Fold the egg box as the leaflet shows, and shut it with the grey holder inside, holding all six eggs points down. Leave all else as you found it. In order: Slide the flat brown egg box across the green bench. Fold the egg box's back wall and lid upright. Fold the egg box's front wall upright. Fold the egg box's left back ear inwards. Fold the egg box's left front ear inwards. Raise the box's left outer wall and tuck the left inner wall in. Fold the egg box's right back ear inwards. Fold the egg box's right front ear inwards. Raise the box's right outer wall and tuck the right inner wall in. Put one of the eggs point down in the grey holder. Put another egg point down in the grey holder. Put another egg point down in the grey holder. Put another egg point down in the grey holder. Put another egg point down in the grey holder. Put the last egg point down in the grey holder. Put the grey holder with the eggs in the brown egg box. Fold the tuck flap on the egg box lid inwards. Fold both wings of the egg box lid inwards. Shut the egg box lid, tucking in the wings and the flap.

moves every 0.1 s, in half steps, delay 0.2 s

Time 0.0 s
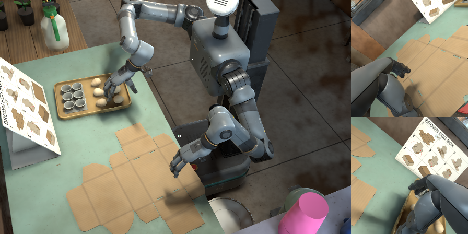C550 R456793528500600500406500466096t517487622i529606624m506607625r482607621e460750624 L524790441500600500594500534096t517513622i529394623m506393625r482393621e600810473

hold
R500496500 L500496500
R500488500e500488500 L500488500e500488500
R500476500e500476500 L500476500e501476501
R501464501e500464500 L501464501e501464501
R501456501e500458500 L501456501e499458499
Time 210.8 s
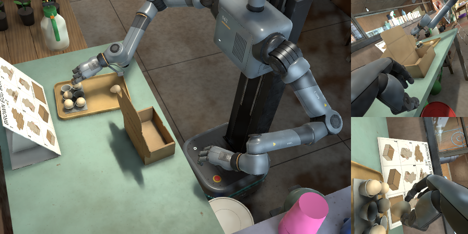C550 R405795549429569515450467420015t516525624i525567625m506545563r486543556e490747639 L546798450477593529590532469031t517477624i526429625m506430624r485429621e653766474

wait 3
R500530500
R501558501
R501564501
R499552501t503510498e506526487
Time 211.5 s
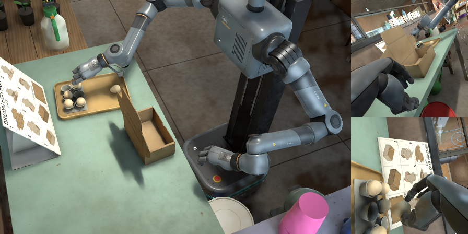C550 R405797549429569515450466420015t516525624i525567625m506545563r486543556e491748639 L546798450477593529590532469031t517477624i526429625m506430624r485429621e653766474

R500542500e502518489
R500528500
R500516500
hold
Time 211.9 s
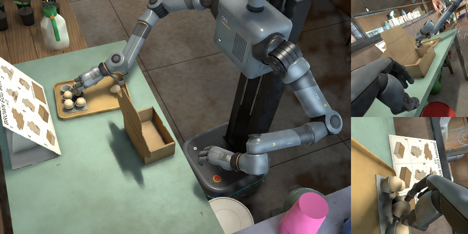C550 R405810549429569515450466420015t517525624i525567625m506545563r486543556e492755636 L546798450477593529590532469031t517477624i526429625m506430624r485429621e653766474

hold
hold
Rt501505499i500495499
Rt499500500i500499500
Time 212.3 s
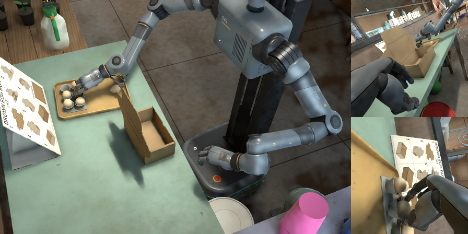C550 R405811549429569515450466420015t517525624i525567625m506545563r486543556e492755635 L546798450477593529590532469031t517477624i526429625m506430624r485429621e653766474

Rt500499500i500501500
Rt500498500i500502500
Rt500498500i500502500
Rt500497500i500503500
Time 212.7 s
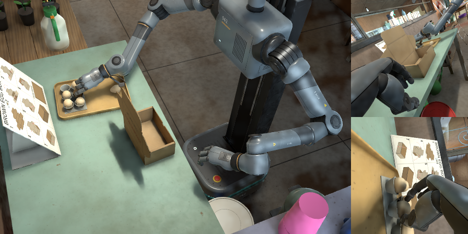C550 R405811549429569515450466420017t517524624i525568625m506545563r486543556e492755635 L546798449477593529590532469031t517477624i526429625m506430624r485429621e653766474

Rt500493500i501508500m500499504r500499504
Rm500498507r500499505
Rm500498507r500499505
Rm500500506r500499505
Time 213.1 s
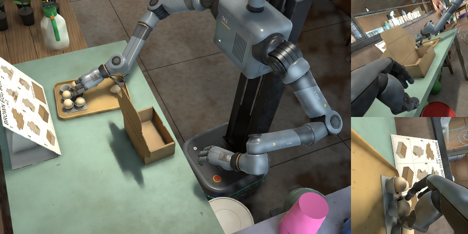C550 R405811549429569515450467420024t517519624i526574625m506544565r487542558e493755635 L546798450477593529590532469031t517477624i526429625m506430624r485429621e653766474

Rm500501505r500499505
Rr500499504
Rr500499503
Rm500500501
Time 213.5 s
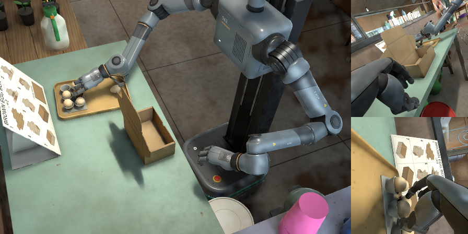C550 R405811549429569515450466420028t517516624i526577625m506544574r487541565e493755635 L546798450477593529590532469031t517477624i526429625m506430624r485429621e653766473

R501484501
R506454502500498500500
R522442506503492500500
R545456513507484501500
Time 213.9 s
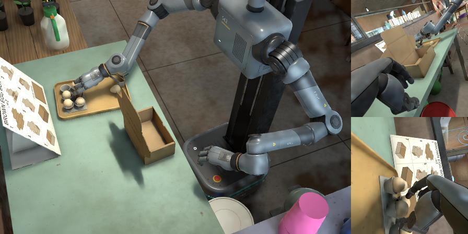C550 R405809549429569515450467420028t517516624i526577625m506544575r487540567e492755636 L546798449477593529590532469031t517477624i526429625m506430624r485429621e653766474

R562474520510478501500
R574486525511472499500e521450558
R581492526514468499500e523444558
R584496526514468499500e527448554
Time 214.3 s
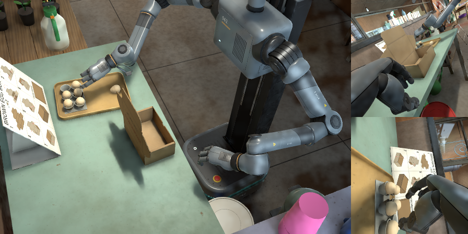C550 R416800552428568509461471413028t517516624i526577625m506544575r487540567e494747645 L546798450477593529590532469031t517477624i526429625m506430624r485429621e653766474

R584502526513470498500e530454548
R582510525511472499500e530458542
R579526525510474501500e530476535
R577542525508480499500
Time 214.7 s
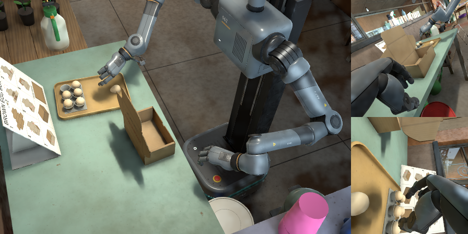C550 R436800558427568498485480403028t517516624i526577625m506544575r487540567e501733659 L546798450477593529590532469031t517477624i526429625m506430624r485429621e653766474

R558540519507486498500
R527522508
hold
R500502500
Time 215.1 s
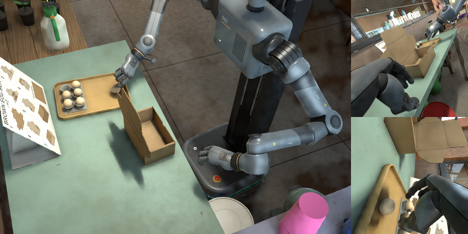C550 R448806562427568493495485401028t517516624i526577625m506544575r487540567e505733663 L546797450477593529590532469031t517477624i526429625m506430624r485429621e653766474

hold
R501510501
R499528501
R499544501
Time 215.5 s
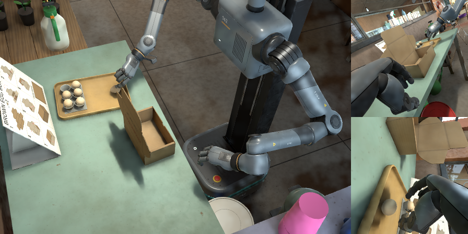C550 R448807562427568493495485401028t517516624i526577625m506544575r487540567e506733664 L546798450477593529590532469031t517477624i526429625m506430624r485429621e653766474

R500548500
R500536500
R500516500
hold
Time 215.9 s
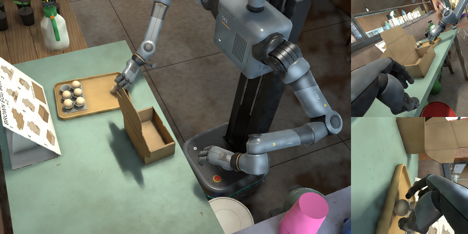C550 R448815562427568493495485401028t517516624i526577625m506544575r487540567e507740663 L546798450477593529590532469031t517477624i526429625m506430624r485429621e653766474

hold
Rt500503500i500497500
Rt500509500i499491500
Ri499490500
Rt500505499i499495499m500500499r500500499
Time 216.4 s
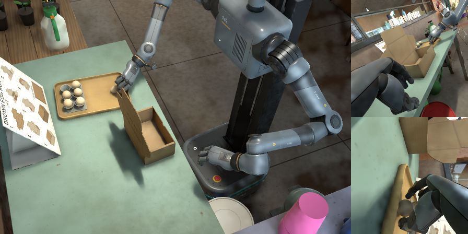C550 R448816562427568493495485401027t517517624i526576625m506544575r487540567e507742662 L546798450477593529590532469031t517477624i526429625m506430624r485429621e653766474

Rt501508498i500492498m500500497r500500497
Rt501511498i499490497
Ri499491498m500500497r500500497
Ri499491498m500500497r500500497
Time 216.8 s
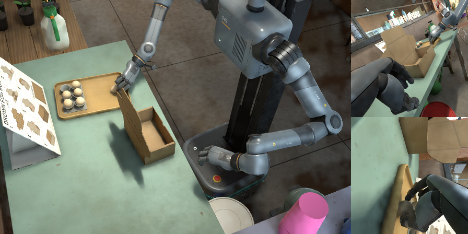C550 R448816562427568493495485401017t517523623i526569625m506544573r487540565e507741662 L546798450477593529590532469031t517477624i526429625m506430624r485429621e653766474

Ri499490498m500500497r500500497
Rt502510498m500500497r500500497
R500494500499502499500m500500497r500500497
R499468499494508495500
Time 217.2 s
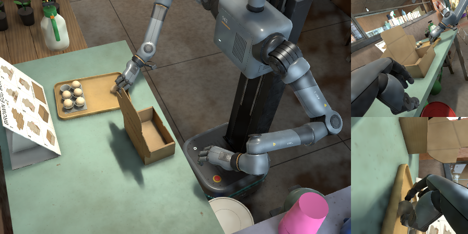C550 R448816562427568493495485401016t516524623i526569625m506544569r487540561e507741662 L546798450477593529590532469031t517477624i526429625m506430624r485429621e653766474

R494444498490516491500m500500497r500501498
R489446498488522487500
R483460498485526484500
R476472497485528484500m500501498r500501498
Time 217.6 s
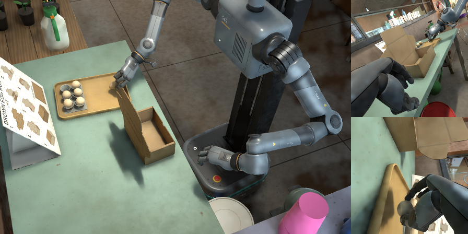C550 R447809562430572495486480403016t516524623i525569625m506544566r487541559e506737663 L546798450477593529590532469031t517477624i526429625m506430624r485429621e653766474

R472478499483530483500
R472478499482530484500
R473478497482530484500e487496488
R473478497483530483500
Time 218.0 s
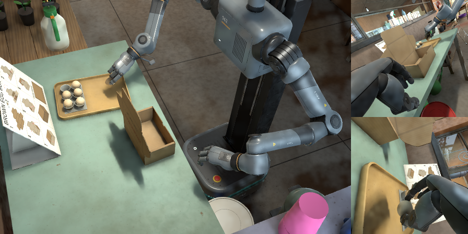C550 R442803562440580500463473411017t516524623i525569625m506545564r487542557e504735662 L546798450477593529590532469031t517477624i526429625m506430624r485429621e653766474

R473478500483530483500
R473478500483530483500
R472476499483530483500
R472478499483530483500
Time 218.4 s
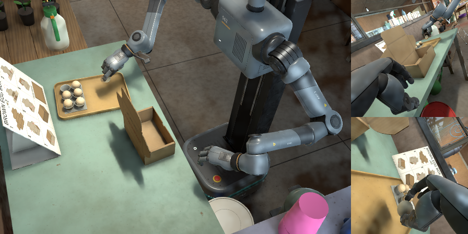C550 R436799562452588502441469426017t516524623i525569625m506545564r487542556e502734660 L546798449477593529590532469031t517477624i526429625m506430624r485429621e653766474

R472480499483530483500
R469484499485528484500
R465488501482528484500
R459494501482530484500
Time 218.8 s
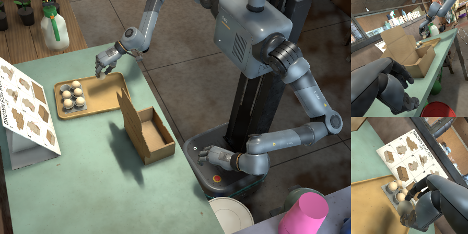C550 R429795561466594499420471447017t516524623i525569625m506545564r487542556e499735656 L546798450477593529590532469031t517477624i526429625m506430624r485429621e653766474

R455498500483530483500
R453500499483530483500
R453500499483530483500
R453500501483528483500e481508473
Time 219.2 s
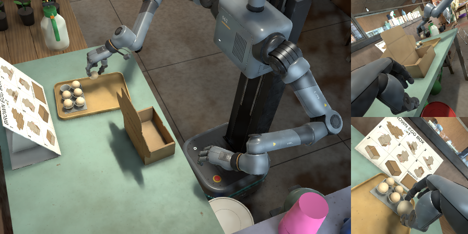C550 R421794561477597494409476467017t516524623i525569625m506545564r487542556e496737653 L546798450477593529590532469031t517477624i526429625m506430624r485429621e653766474

R455500503483528483500
R453500501485530484500
R455500500482530484500
R455500500482530484500
